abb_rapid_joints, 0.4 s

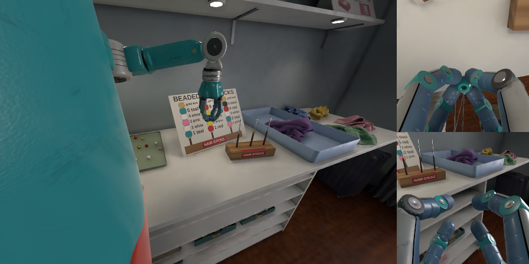R joints 5 29 -72 109 -86 -42 -123, 320 -29 147, 85 53 -1, 38 -61 -70, 30, tips 0 -22 123, 22 0 123, 0 21 123, -22 0 123. L joints 24 68 -20 108 -108 100 51, 395 437 228, 0 1 -100, 94 34 0, 12, tips 0 12 123, 11 0 123, 0 -13 123, -14 0 123. Torso joints 565. Base. Head 58 28. Camera 124 77 407, 47 75 -47, 85 -53 0
T_ROB_R: MoveAbsJ [4.5,29.4,-72.4,108.5,-86.3,-42.2,-123.4], vmax, fine, tool0;
T_ROB_R: g_MoveTo 29.5;
T_ROB_R: Set_thumb [0.0,-21.7,123.1];
T_ROB_R: Set_index [21.5,0.0,123.0];
T_ROB_R: Set_middle [0.0,21.2,123.2];
T_ROB_R: Set_ring [-21.5,0.0,123.0];
T_ROB_L: MoveAbsJ [23.8,67.7,-19.9,107.7,-107.9,99.8,51.1], vmax, fine, tool0;
T_ROB_L: g_MoveTo 12.1;
T_ROB_L: Set_thumb [0.0,12.3,123.3];
T_ROB_L: Set_index [11.1,0.0,123.3];
T_ROB_L: Set_middle [0.0,-13.1,123.2];
T_ROB_L: Set_ring [-14.4,0.0,122.7];
Set_torso [564.6];
Set_base [0.0,0.0,0.0];
Set_head [58.1,28.0];

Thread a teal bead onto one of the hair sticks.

T_ROB_R: MoveAbsJ [4.5,29.4,-72.4,108.5,-86.3,-42.1,-123.4], vmax, fine, tool0;
T_ROB_R: g_MoveTo 29.4;
T_ROB_R: Set_thumb [0.0,-21.8,122.8];
T_ROB_R: Set_index [21.3,0.0,123.2];
T_ROB_R: Set_middle [0.0,21.5,123.3];
T_ROB_R: Set_ring [-21.3,0.0,123.2];
T_ROB_L: MoveAbsJ [43.6,58.2,-31.1,87.0,-110.9,101.0,44.3], vmax, fine, tool0;
T_ROB_L: g_MoveTo 0.0;
T_ROB_L: Set_thumb [0.0,7.6,121.0];
T_ROB_L: Set_index [5.0,0.0,120.4];
T_ROB_L: Set_middle [0.0,-5.8,119.5];
T_ROB_L: Set_ring [-8.0,0.0,119.8];
Set_base [-0.1,0.0,0.0];
